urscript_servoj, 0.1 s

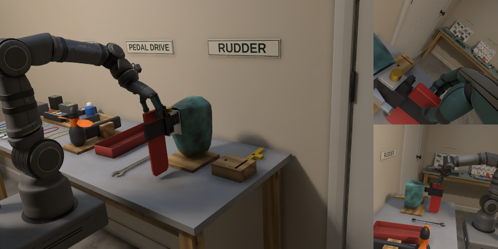R joints -3 -11 -1 116 -41 74 108, 388 -102 213, 15 -3 -99, -3 -100 2, 25, tips 13 20 104, 21 58 105, 6 58 105. Torso joints 457. Base. Camera -325 -903 522, 70 65 -31, 66 -75 -9
servoj([-0.0558, -0.1989, -0.0221, 2.0307, -0.7154, 1.2893, 1.8779])
rq_move(176)
set_thumb([0.013, 0.020, 0.104])
set_index([0.021, 0.058, 0.105])
set_middle([0.006, 0.058, 0.105])
set_torso([0.457])
set_base([0.000, 0.000, 0.0000])

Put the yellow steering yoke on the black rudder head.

servoj([-0.0573, -0.2212, -0.0198, 1.9844, -0.7039, 1.3439, 1.8348])
rq_move(174)
set_base([0.000, 0.000, -0.0003])
